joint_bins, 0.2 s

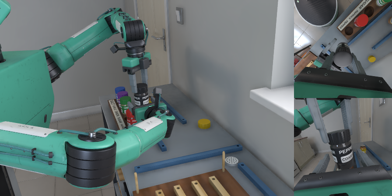R joints 86 11 -104 86 12 45 -112, 469 219 200, -50 87 0, 87 50 0, 84. L joints 121 51 -103 121 111 -90 39, 469 216 265, 1 1 -100, 48 88 1, 52. Torso joints 537. Base. Camera 699 -781 639, -19 91 -38, 98 17 -9

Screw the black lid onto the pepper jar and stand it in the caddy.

127 125 129 128 128 125 128 195 128 128 128 128 128 128 128 98 128 128 128 128
